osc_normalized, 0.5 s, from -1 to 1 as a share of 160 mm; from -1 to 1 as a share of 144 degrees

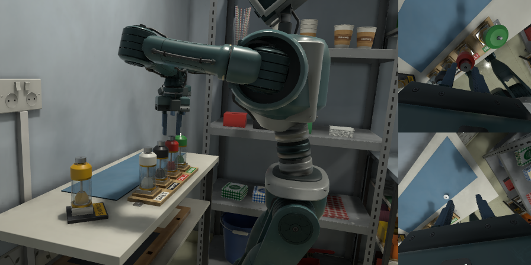R 474 -353 200, 0 0 -100, -45 -89 0, 51. L 380 -40 172, 1 0 -100, -81 -59 -1, 36. Base. Camera -21 978 369, 28 -94 -18, -96 -29 5

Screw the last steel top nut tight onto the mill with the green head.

[0.010, 0.359, -0.383, 0.000, 0.001, 0.123, 0.24, 0.110, 0.545, 0.157, -0.001, 0.002, 0.097, 0.35, 0.000, 0.000, 0.000]
